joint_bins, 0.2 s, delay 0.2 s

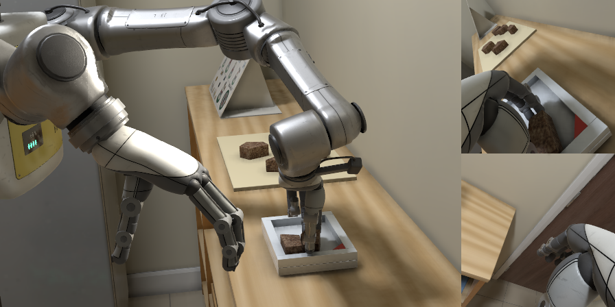R joints 13 137 -34 135 80 -18 52, 473 -482 1089, 0 0 -100, 100 0 0, 104, tips 9 -10 133, 25 112 135, 7 113 135, -11 113 131. L joints 98 12 -104 61 -83 100 -24, 597 -12 898, 0 0 -100, 5 -100 0, 57, tips 13 -13 134, 26 -87 135, 7 -87 135, -11 -47 60. Torso joints 709. Base. Camera 654 -1204 1427, -15 94 -30, 99 14 -6

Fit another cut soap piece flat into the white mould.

128 128 128 128 128 128 128 255 128 128 128 128 128 128 128 128 128 128 128 128 128 128 128 128 128 128 128 144 127 144 130 129 121 129 128 120 129 128 128 128 128 128 128 128
